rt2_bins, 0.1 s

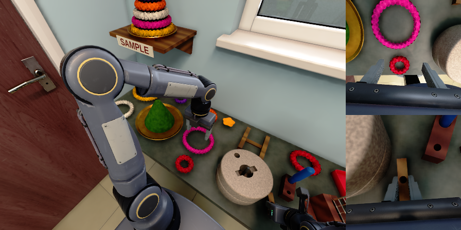R 365 -187 31, 43 20 -88, 42 -91 0, 19. L 385 188 179, 0 -7 -100, -1 -100 7, 79. Base. Camera 34 49 689, 53 41 -74, 62 -79 0

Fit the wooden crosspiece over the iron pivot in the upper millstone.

0 128 128 133 128 128 128 255 128 128 128 128 128 128 73 128 128 128
